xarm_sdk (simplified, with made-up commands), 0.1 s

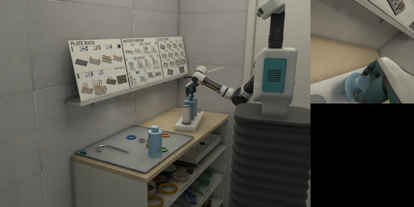R 515 -502 195, 1 0 -100, 69 -72 0, 19, tips 17 25 124, 15 73 125, 6 45 63, -10 43 56, -22 42 51. Base. Camera 16 1504 654, 34 -91 -24, -94 -35 0
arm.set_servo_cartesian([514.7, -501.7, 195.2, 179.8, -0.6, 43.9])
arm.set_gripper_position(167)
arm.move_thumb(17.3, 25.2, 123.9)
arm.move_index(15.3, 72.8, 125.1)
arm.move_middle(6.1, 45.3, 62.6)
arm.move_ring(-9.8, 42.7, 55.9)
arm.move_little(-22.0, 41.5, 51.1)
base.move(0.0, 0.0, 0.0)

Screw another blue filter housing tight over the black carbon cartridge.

arm.set_servo_cartesian([512.6, -501.9, 196.0, 180.0, -0.1, 25.4])
arm.set_gripper_position(32)
arm.move_thumb(19.3, 51.2, 114.9)
arm.move_index(19.3, 43.8, 115.1)
arm.move_middle(6.1, 45.3, 62.9)
arm.move_ring(-9.9, 42.4, 55.9)
arm.move_little(-21.4, 40.9, 51.7)
base.move(-0.1, 0.0, 0.0)
